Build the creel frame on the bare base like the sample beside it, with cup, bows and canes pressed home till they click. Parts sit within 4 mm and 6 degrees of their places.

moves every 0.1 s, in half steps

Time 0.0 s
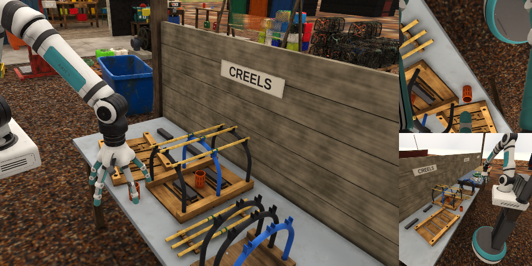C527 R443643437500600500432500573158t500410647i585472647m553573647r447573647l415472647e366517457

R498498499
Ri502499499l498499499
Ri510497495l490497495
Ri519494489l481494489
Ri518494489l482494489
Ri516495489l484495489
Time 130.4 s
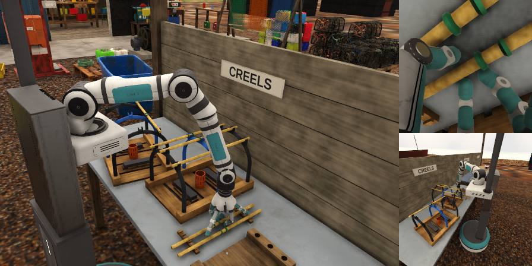C527 R533738505500600500441500581029t500477646i612464629m514518647r487518647l387463629e488584503

Rt500504500m497496500r503496500
Rt500504500m496496500r503496500
Rt500504501m496495500r503495500
Rt500504501m496495500r503495500
Rt500505500m497495500r503495500
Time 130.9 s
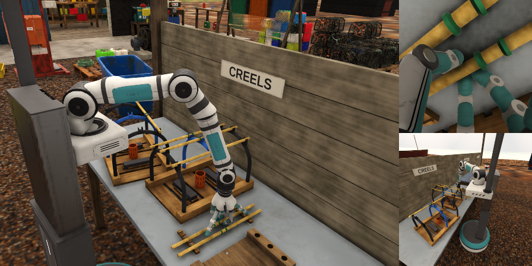C527 R533738505500600500441500581015t500483647i612464629m509512647r491512647l387463629e488584503

Rt500506499m496495499r504495499
Rt500501499m499498499r503497499
Rt500508495i498500501m496493495r504494495l501501501
Rt500515491i494502505m492488492r507489492l504501503
R498494499t500521487i494502505m489485489r509486489l506502506
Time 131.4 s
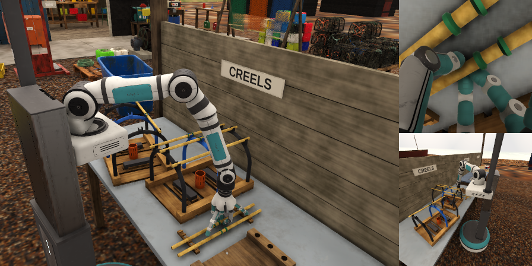C527 R533738505500600500441500581009t500485647i609465632m507509646r493510646l390464632e488584503

R498468499i494502505m490486490r509487491l506502505
R497438501i494502505m491486490l506502505
R496404500t500519488i494502504r508487491l506502505
R496380500i494502504l506502504
R495382502i494502504l506502504
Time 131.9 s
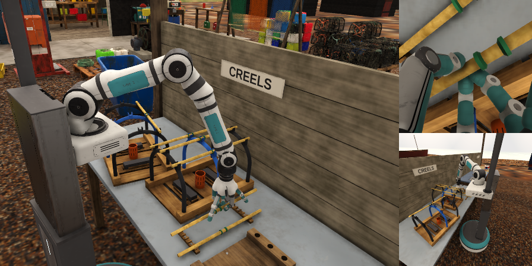C527 R533715505501600500441500581009t500486646i600468639m506510646r493510646l399467639e483566503

R494398504i493502504l505502503
R492420508i493502504l506502503
R487436514500496500500i493502504l506502503
R477434523500492500500i495502503m492485490l506502503
R469424530499492502500i496501502l505502503
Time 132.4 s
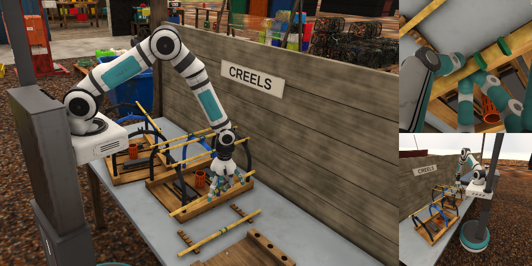C527 R529694509501600500438500578009t500486646i591471644m506509646r494509646l408470644e473548504

R469426530499492502500
R472434529500492500500
R468432532500490500500
R463428538500488500500
R459434543500488500500
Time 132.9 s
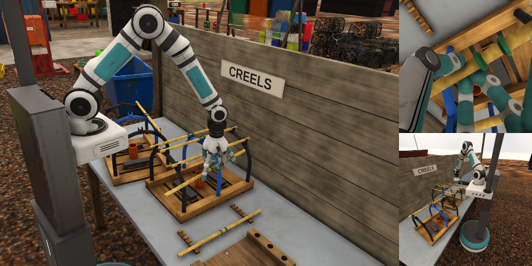C527 R520674519501600500431501572009t500486646i590471645m506509646r494509646l410471645e458533508

R456444544499488502500
R459462543499488502500m492485490r507487491
R460476541500488500500
R452480549500484500500
R444478558500482500500
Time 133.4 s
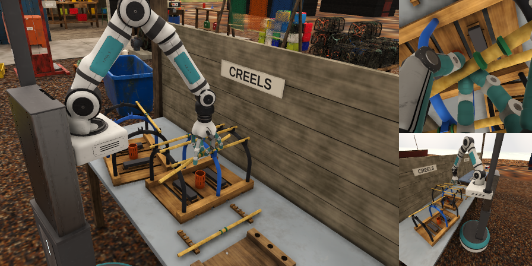C527 R507666532501600499421502562009t500486646i590471645m506509646r494509646l410471645e446525513

R446478557499484502500
R454482550499486502500
R451484551500486500500
R444484556502484501500m493485490r506486492
R436486566502480501500
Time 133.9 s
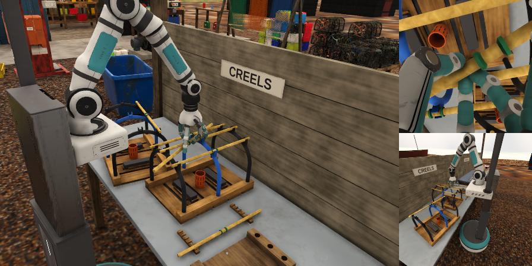C527 R493661548501600499413502549009t500486646i590471645m506509646r493509646l410471645e436520518

R434490569499480502500
R443494560499482502500
R455496548500486500500
R454498550500486500500
R444498558502482501500
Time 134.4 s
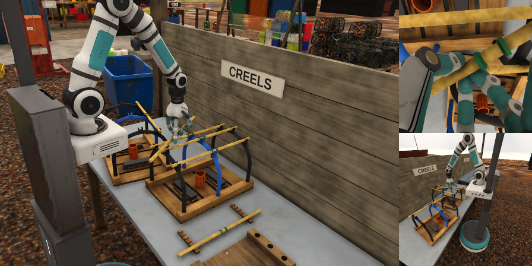C527 R478660565502600497406502534009t500486646i590471645m507509646r493509646l410471645e429519523

R427498575501478503500
R414498591499474502500
R408500599500472500500
R407500601500470500500
R408500599499470502500
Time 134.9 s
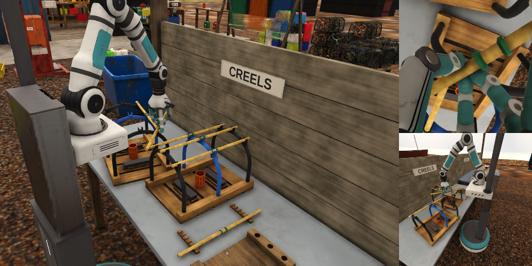C527 R453660592503600497400503508008t500486646i590471645m507509646r493509646l410471645e421520534

R408498599501472503500
R408498599501472503500
R408500599499470502500
R407500601499470502500
R410498600501472503500
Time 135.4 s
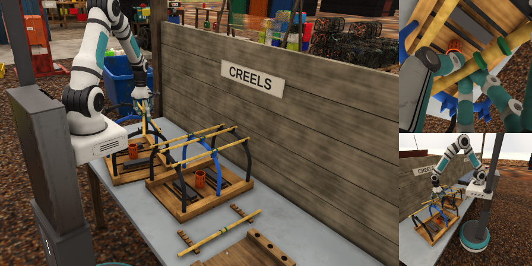C527 R427661620503600496402502480008t500486646i590471645m507509646r493509646l410471645e412527549

R410498598501472503500
R415500593499472502500
R426502579499478502500t500520487m494484490r505486491
R442502562501482503500
R462506542502488501500
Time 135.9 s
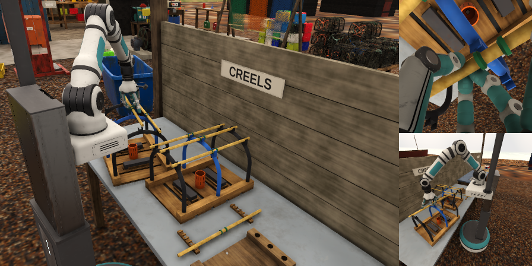C527 R407662643503600495409500459008t500486646i590471645m507509646r494509646l410471645e403537563

R476510524502492501500
R487506510
hold
hold
R502498496
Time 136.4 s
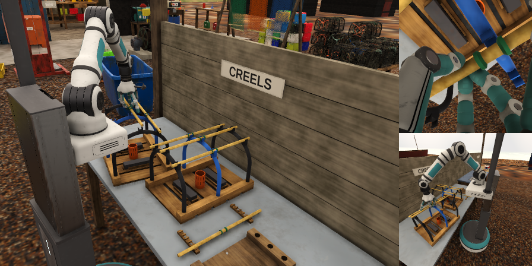C527 R405663645502600496410500457008t500486646i590471645m507509646r494509646l410471645e402540565

hold
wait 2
R502496495
Rr504486492
hold
hold
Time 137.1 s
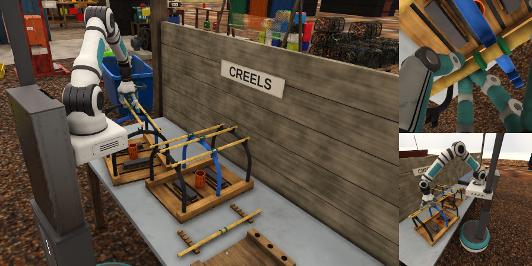C527 R405663645502600496410500457008t500486646i590471645m507509646r493509646l410471645e402540565

R495504491500498500500
R492510488
R495514491
R498516495
R499516497
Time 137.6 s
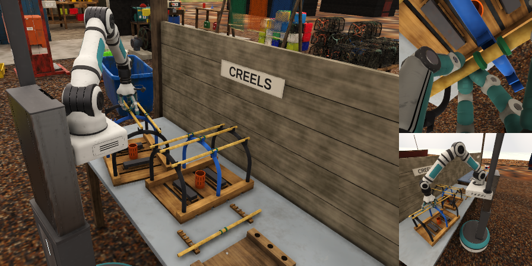C527 R404667644502600496410500456008t500486646i590471645m507509646r493509646l410471645e402541566

R499516497
R502512496
R502508496
hold
hold
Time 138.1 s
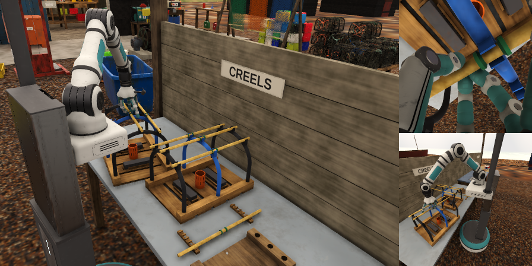C527 R404670644502600496410500456009t500485647i590471645m507509646r493509646l410471645e402542567

R499498497
hold
Rt500516491m495488493r503490495
Rt500505497m499496498r501496498
Rt500499500m501500500r499500500
hold
Rm501501500r499501500
Rt500500499
Rt500498499m502502499r498502499
Rt500495499i508498496m504506499r496506499l492497496
Rt500495500i515495491r496505500l487496492
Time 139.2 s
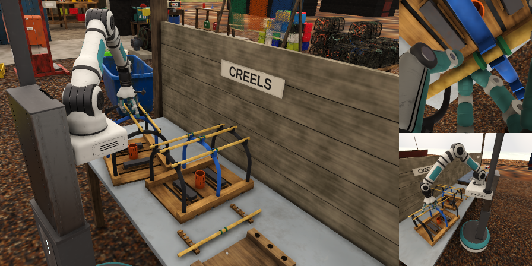C527 R404670644502600496410500456017t500481646i591470644m509512646r491512645l409470645e402543567

Rt500498501i516495490m503504501l487496492
Rt500501500i514495490l489496492
R502486496502500501500i510497492r500501501l489496491
R502474496505500502500t500501500l491497493
R500468496505500502500
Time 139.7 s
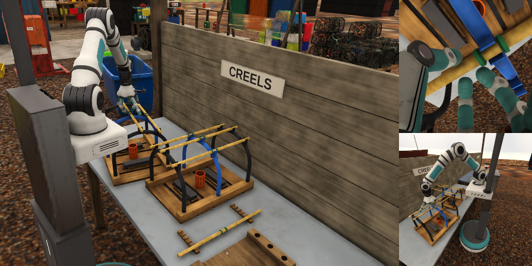C527 R404668644501600498410500457024t500480646i611464631m512516647r488516647l391464632e402540566

R500470496505500502500i502499498l497499497
R499480497
hold
hold
hold
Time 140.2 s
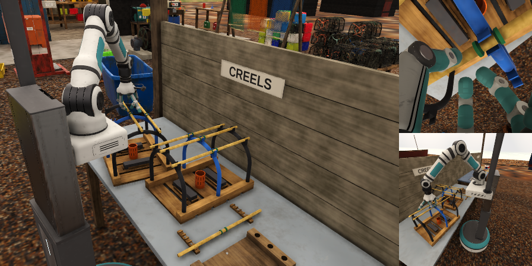C527 R404664644500600500410500456024t500480647i612463629m512516647r488516647l388463629e402538563

Rt500502500m499498500r501498500
Rt500505500m497496500r503496500
Rt500505500m497496500r503495500
Rt500505500m496495500r503495500
Rt500505500m496495500r503495500
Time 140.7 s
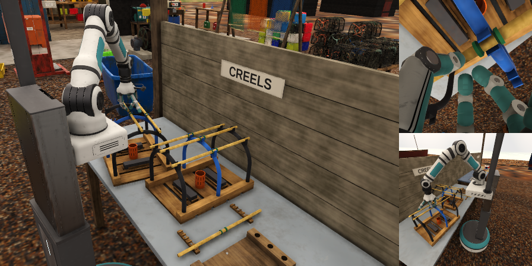C527 R404664644500600500410500457012t500486647i612463629m509512647r491511647l388463629e402538563

Rt500505500m496495500r504495500
Rt500505499m496495499r504495499
Rt500505500m495494501r505494501
R501498498t500505500m495494501r505494501
R503504499t500504500
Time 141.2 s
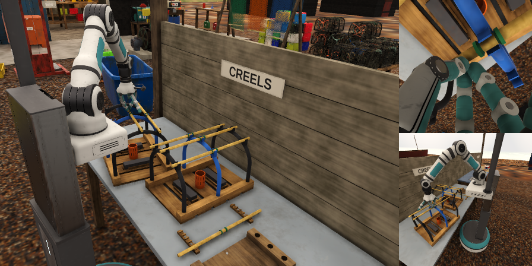C527 R404664644500600500410500456000t500493647i612463629m506506651r494506651l388463629e402538563

R503510497t500509494i498501502m490488494r510488494l502501502
R503516497t500515489i494502505m486484489r514484489l506502505
R502520496t500508494m490490493r510490493
R503526497t500502499i494502505m494495497r506495497l506502505
R503528497t500505498i494502505m492493495r508493495l506502505
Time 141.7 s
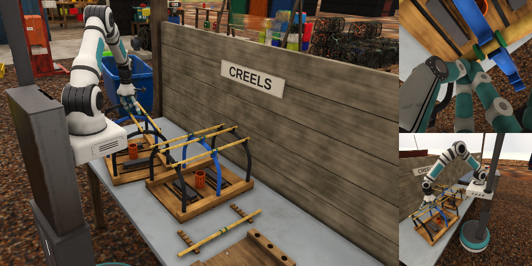C527 R404666644500600501410500456000t500495645i606465635m506505651r494505651l394466635e402539565

R503528497t500506497i495502504m491491494r509491494
Rt500506497i497501502
R503530497t500507496i500500499m490489493r510489493l500499500
Rt500508496l499500499
R503524497t500508495i502499499
R503504497t500502498i503499498m493494496r506494496l497499498
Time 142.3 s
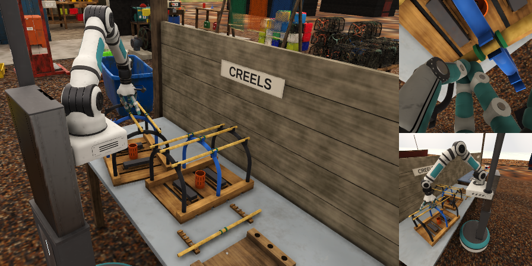C527 R404666644501600501410501457000t500496645i603466636m506505651r494505651l397467637e402539565

R503478497t500490500i507498495m501505498r499505498l493498495
R510458493499502502500t500484501i508498493m507513497r493513497l492497493
R515452481500504500500t500485501i507498494m507514497r493514497l494498494
R532464457500510500500m507513499r493513499
R552478438500516500500m504506499r496507499l498499498
